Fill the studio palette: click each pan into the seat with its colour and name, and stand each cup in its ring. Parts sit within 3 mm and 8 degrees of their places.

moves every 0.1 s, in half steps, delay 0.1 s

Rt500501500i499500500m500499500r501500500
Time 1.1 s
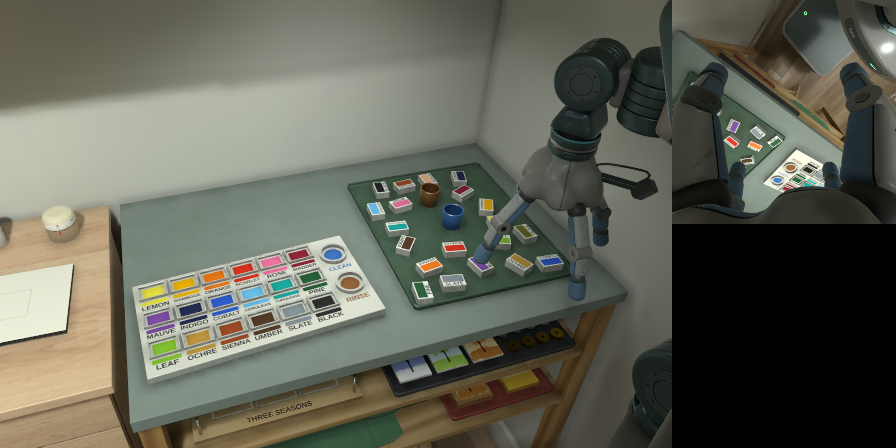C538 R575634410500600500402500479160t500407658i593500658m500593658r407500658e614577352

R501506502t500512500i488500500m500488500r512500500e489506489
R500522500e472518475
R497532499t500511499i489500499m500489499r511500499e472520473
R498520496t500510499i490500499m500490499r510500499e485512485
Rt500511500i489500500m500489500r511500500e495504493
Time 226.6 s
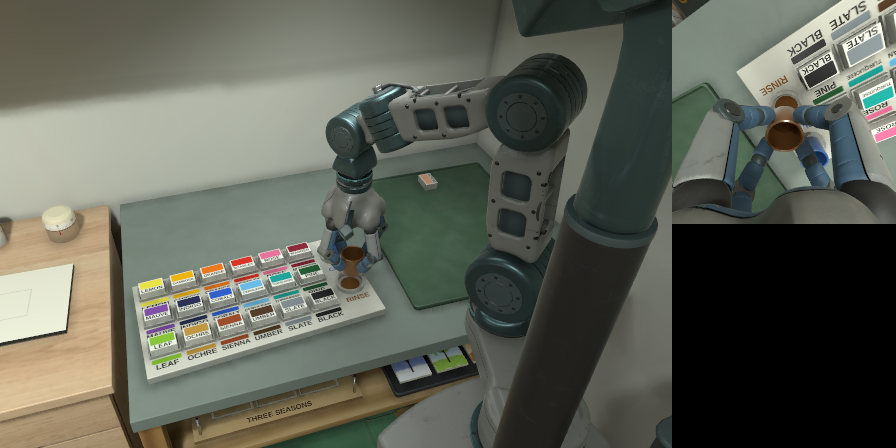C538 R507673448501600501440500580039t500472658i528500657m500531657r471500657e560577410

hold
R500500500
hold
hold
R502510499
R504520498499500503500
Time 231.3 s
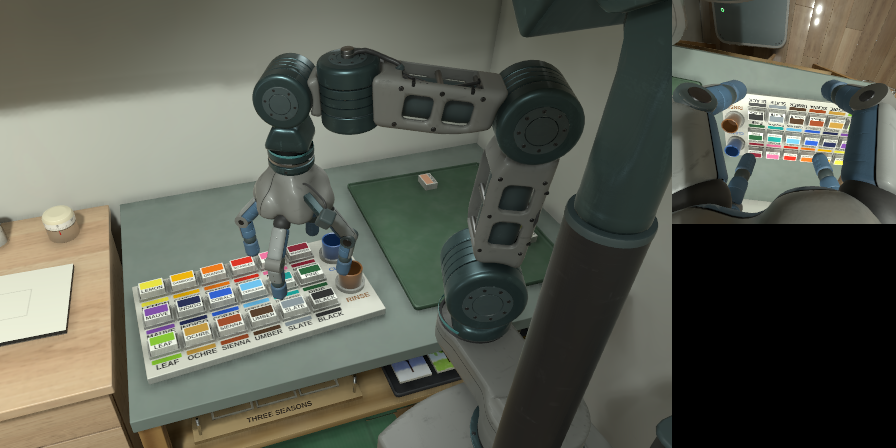C538 R486638409500600501404500528120t500431657i569500658m500569658r431500657e557577403

hold
hold
hold
hold
hold
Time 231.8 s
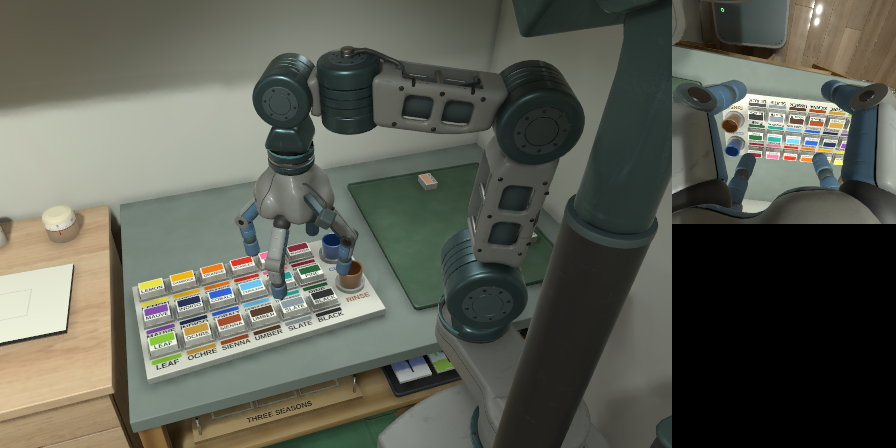C538 R486638409500600501404500528120t500431657i569500658m500569658r431500657e557577403

done
